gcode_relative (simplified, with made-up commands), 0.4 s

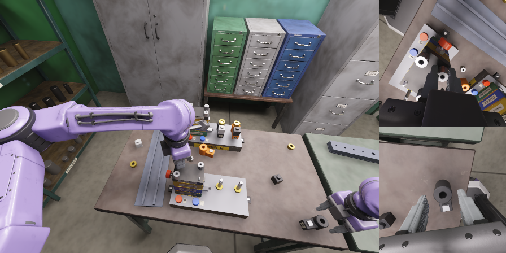R 289 -441 76, 0 0 -100, -98 -20 0, 54. L 391 62 201, 0 0 -100, 92 40 0, 19. Base. Camera 129 6 669, 67 5 -74, 8 -100 0

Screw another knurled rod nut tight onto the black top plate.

T2 G91 G1 X-0.4 Y-0.2 Z-0.1 A0.1 B0.0 C-43.6 S0.0
